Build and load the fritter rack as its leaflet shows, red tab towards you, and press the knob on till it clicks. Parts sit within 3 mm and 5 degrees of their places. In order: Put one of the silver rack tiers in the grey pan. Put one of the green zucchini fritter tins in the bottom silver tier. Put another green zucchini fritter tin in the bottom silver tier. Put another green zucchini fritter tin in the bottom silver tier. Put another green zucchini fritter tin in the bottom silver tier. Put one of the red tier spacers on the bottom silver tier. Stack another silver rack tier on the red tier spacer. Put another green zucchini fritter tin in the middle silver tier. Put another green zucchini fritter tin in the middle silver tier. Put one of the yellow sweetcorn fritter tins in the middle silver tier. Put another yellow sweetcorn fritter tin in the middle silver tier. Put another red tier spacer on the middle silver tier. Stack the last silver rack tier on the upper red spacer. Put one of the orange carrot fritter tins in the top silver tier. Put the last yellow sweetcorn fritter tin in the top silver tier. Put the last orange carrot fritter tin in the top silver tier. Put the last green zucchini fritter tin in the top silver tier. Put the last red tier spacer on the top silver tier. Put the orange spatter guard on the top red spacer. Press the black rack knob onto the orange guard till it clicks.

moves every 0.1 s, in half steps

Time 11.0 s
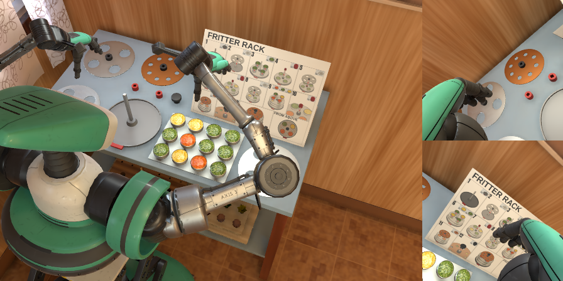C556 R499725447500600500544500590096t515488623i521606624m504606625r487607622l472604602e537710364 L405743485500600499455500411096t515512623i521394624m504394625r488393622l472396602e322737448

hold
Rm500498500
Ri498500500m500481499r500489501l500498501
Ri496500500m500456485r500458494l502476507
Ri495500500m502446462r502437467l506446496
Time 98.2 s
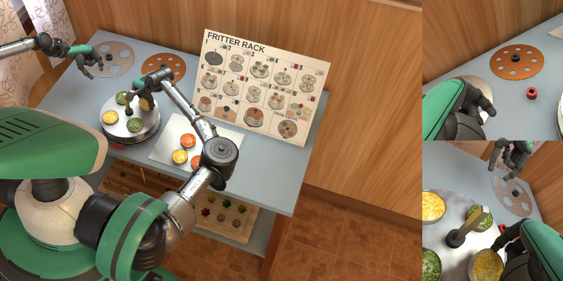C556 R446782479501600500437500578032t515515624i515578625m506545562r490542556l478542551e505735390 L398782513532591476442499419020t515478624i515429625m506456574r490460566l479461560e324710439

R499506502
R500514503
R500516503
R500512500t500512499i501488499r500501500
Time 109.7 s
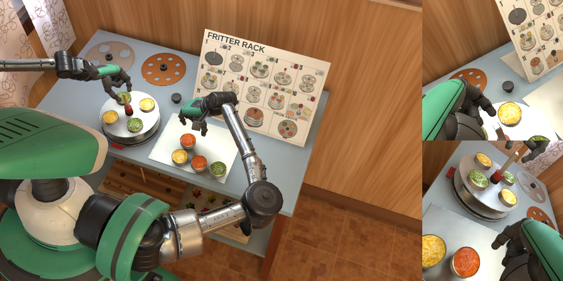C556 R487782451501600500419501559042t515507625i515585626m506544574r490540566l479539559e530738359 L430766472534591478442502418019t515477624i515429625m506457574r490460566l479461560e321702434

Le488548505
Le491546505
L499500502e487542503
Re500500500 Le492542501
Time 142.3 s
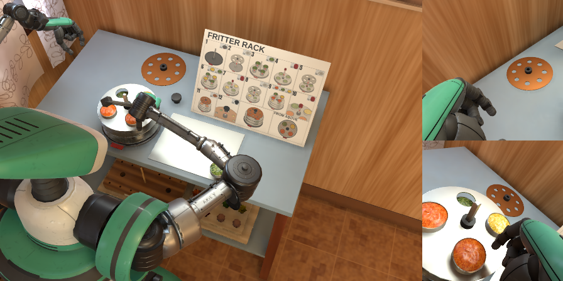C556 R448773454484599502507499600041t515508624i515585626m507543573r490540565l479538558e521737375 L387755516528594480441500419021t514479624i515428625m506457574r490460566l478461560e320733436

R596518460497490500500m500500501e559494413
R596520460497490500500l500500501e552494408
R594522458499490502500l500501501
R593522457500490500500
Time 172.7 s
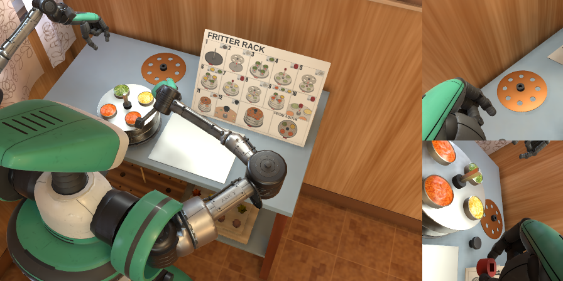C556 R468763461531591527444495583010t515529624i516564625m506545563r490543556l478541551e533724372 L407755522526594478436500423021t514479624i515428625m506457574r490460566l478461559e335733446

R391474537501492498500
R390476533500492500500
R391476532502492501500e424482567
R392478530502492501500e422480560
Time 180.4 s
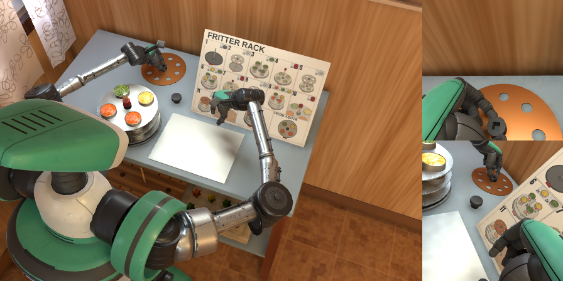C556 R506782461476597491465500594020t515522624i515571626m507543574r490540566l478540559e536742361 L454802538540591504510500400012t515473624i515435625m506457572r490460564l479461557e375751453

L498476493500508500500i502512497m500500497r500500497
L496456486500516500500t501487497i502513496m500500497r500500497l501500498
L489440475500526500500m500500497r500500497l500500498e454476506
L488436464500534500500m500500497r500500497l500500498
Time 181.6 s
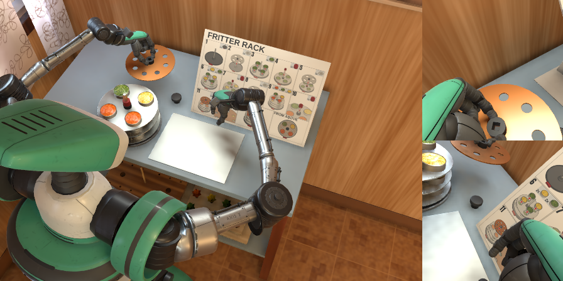C556 R506782461476597491465500594020t515522624i515571626m507543574r490540566l478540559e536742361 L447769514534591478445501416012t515473624i515435625m506456563r490459556l478459552e352741453

L482454441498540499500
L480458437499540502500e472484493
L478462432499540502500e472484493
L478466430497540500500e474488491
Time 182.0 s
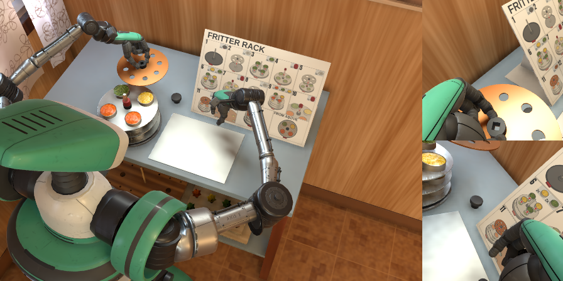C556 R506782461476597491465500594020t515522624i515571626m507543574r490540566l478540559e536742361 L442761501526592470425500434012t515473624i515435625m506456563r490457556l478458551e347738451

L478470430498540499500
L476472428498540499500
L475478427500540500500
L475486427499540502500
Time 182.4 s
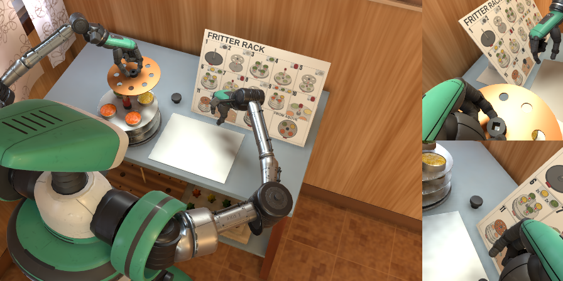C556 R506782461476597491465500594020t515522624i515571626m507543574r490540566l478540559e536742361 L437756486517592464410501457012t515473624i515435625m506456563r490457556l478458551e341737449

L471496429499540502500
L470504433497538500500
L475514446497532500500
L484520463497524500500
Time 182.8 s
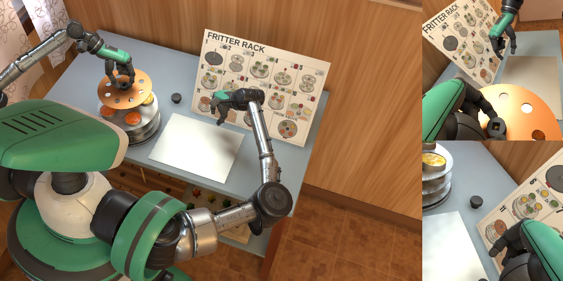C556 R506782461476597491465500594020t515522624i515571626m507543574r490540566l478540559e536742361 L431758474508592461402500480012t515473624i515435625m506456563r490457556l478458551e337737446

L492516481499514502500
L498506493500506500500
hold
hold
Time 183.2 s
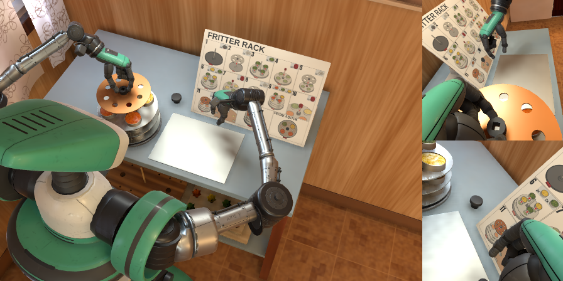C556 R506782461476597491465500594020t515522624i515571626m507543574r490540566l478540559e536742361 L431759472506592460401500484012t515473624i515435625m506456563r490457556l478458551e336738446

hold
L500502500
L502508501
L502512501
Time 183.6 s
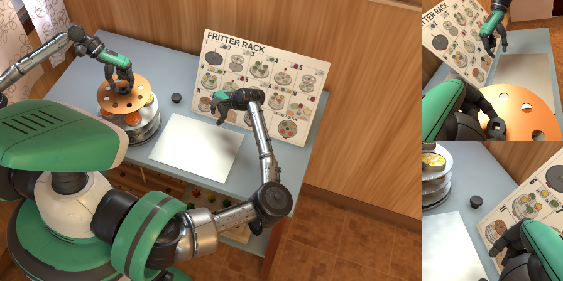C556 R506782461476597491465500594020t515522624i515571626m507543574r490540566l478540559e536742361 L431760473506592460401500484012t515473624i515435625m506456563r490457556l478458551e336738446

L502510501
L500510500
L498510499
L498508499
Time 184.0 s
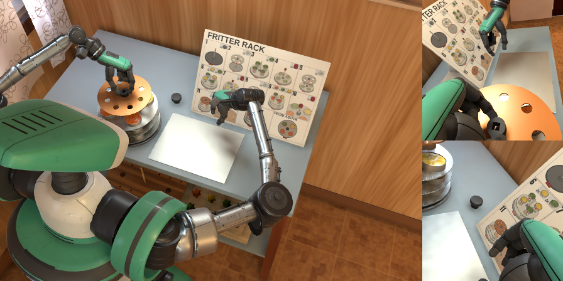C556 R506782461476597491465500594020t515522624i515571626m507543574r490540566l478540559e536742361 L431763473506592460401500484012t515473624i515435625m506456563r490457556l478458551e336739446

L500504500
hold
hold
hold
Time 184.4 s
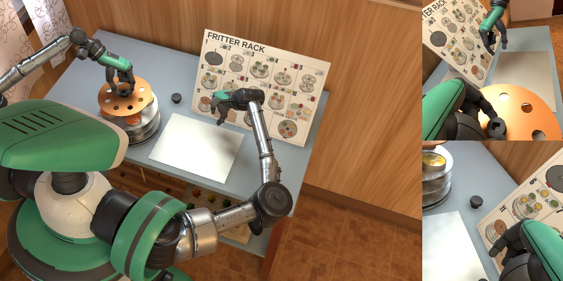C556 R506782461476597491465500594020t515522624i515571626m507543574r490540566l478540559e536742361 L431763473506592460401500484012t515473624i515435625m506456563r490457556l478458551e336739445

L500514500500498500500
L500530500
L500530500
L500520500t501489498i501509498
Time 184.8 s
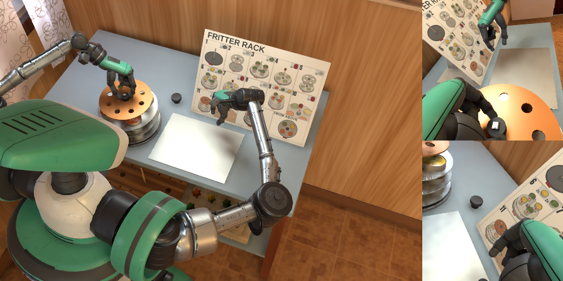C556 R506782461476597491465500594020t515522624i515571626m507543574r490540566l478540559e536742361 L431768473507591460401500484012t515473624i515435625m506456563r490457556l478458551e336740445

L501510498t500496499i500503499
Lt500501500i500499500
L500500500t500501500i500499500
Lt500501500i500498500
Lt500502500i500498500
Lt500504500i500497500
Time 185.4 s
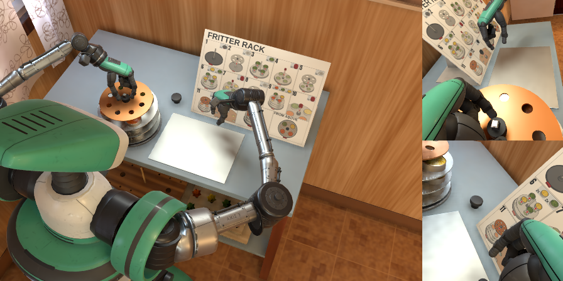C556 R506782461476597491465500594020t515522624i515571626m507543574r490540566l478540559e536742361 L431769473507592460401500483016t514475624i515432625m506456563r490457556l478458551e335741444

hold
Li500497500m500501505r500501502l500500502
L502492501m500502507r500502506l501502505
L502472507502500501500i500498500m500501508r500501504l501503505e506488508
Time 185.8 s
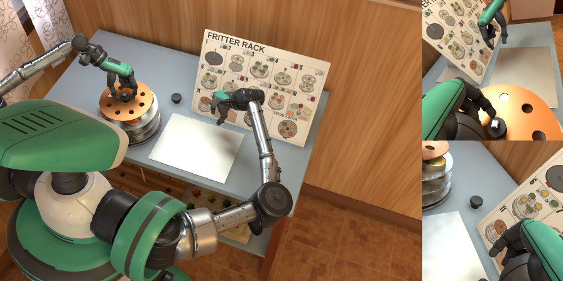C556 R506782461476597491465500594020t515522624i515571626m507543574r490540566l478540559e536742361 L431769473507592460401500484021t514479624i515429625m506457567r490458558l478459553e336740445

L508458525507500501500t501504500i500495500m500500506r500501502l501502504
L518460554513500503500t501506500i500493500m500499504r500502504l500500503
L533476576516502503500l500500502
L552494585519502502500l500500502
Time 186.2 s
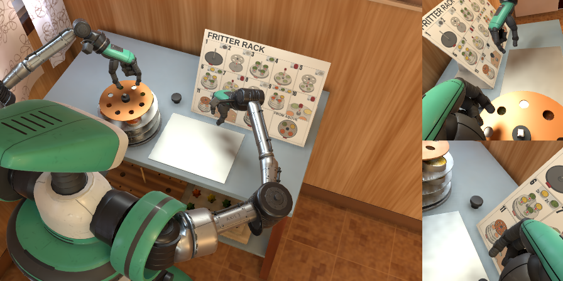C556 R506782461476597491465500594020t515522624i515571626m507543574r490540566l478540559e536742361 L435762483505594467401500484029t515484624i515422625m506457574r490461564l478460558e344739450

L568512577519500502500r500500502
L581528562520500504500r500499501
L586546543520500504500r500499501
L586564522523500503500r500499501
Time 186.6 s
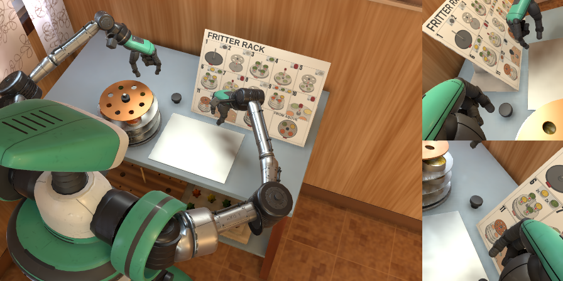C556 R506782461476597491465500594020t515522624i515571626m507543574r490540566l478540559e536742361 L450767497503598479401499485031t515485624i515422625m506456574r490460565l478461559e361741456

L580578504524500502500e543518502
L576584493524500502500
L566582489522500502500
L550572490519500502500
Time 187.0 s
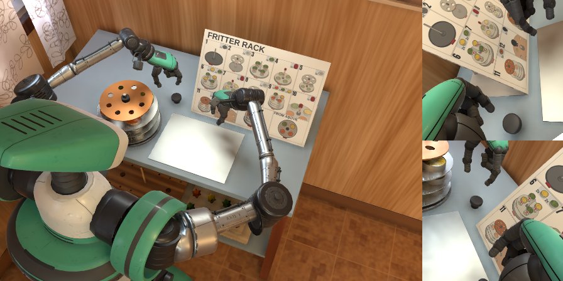C556 R506782461476597491465500594020t515522624i515571626m507543574r490540566l478540559e536742361 L465784497500600494401499485031t515485624i515422625m506456574r490460566l478461559e370745455

L531552494513500500500
L514528496
hold
hold
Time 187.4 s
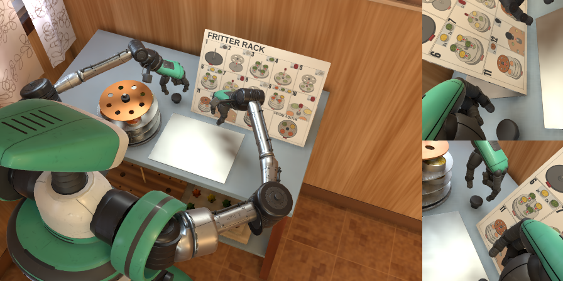C556 R506782461476597491465500594020t515522624i515571626m507543574r490540566l478540559e536742361 L469791496500600500401500485031t515485624i515422625m506456574r490460566l478461559e373748455

hold
L497516500
L497532500t500495500i501505500r500500499
L498538499t500498500i500502500r499500500
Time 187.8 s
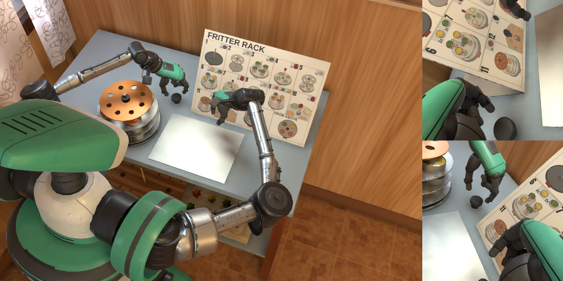C556 R506782461476597491465500594020t515522624i515571626m507543574r490540566l478540559e536742361 L469794496500600500401500485029t515484624i515423625m506456574r490460566l478461559e372749454

L500530500t500497500i500502500r499500500
L500522500t500492499i500507499m500500498r500500499l501500499
L500512500t500496500i500504500m500500501r501500500l501500501
Lt500497500i500503500
